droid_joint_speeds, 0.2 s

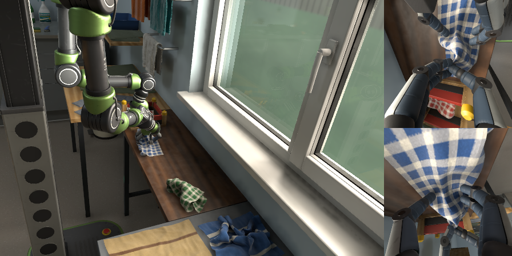R joints -52 0 71 -38 -34 -84, 372 154 22, 4 50 -87, -99 14 4, 47, tips 0 -33 146, 12 31 147, -12 31 147. L joints -1 -12 99 -3 -108 -7, 382 214 76, 31 -4 -95, -94 14 -32, 0, tips 0 10 143, 12 0 145, -12 1 144. Torso joints 779. Base. Camera -38 -1076 822, 41 77 -48, 90 -42 10

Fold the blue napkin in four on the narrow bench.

[0.00, 0.00, 0.00, 0.00, 0.00, 0.00, 0.62, 0.000, 0.000, 0.000, 0.000, 0.000, 0.000, 0.000, 0.000, 0.000, -0.01, 0.00, 0.00, 0.01, 0.01, 0.01, 1.00, 0.000, 0.000, 0.000, 0.000, 0.000, 0.000, 0.000, 0.000, 0.000, 0.000, 0.000, 0.000, 0.00]
